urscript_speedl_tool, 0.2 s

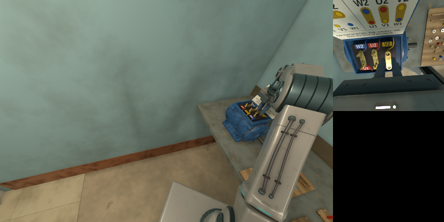R 527 522 498, 0 100 0, 24 0 -97, 15. Base. Camera 749, 0 73 69, 100 0 0

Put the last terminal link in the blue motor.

speedl(in_tool([-0.001, 0.000, 0.022, 0.00, 0.00, 0.00]), a=5)
rq_move(255)
set_base([0.000, 0.000, 0.00])
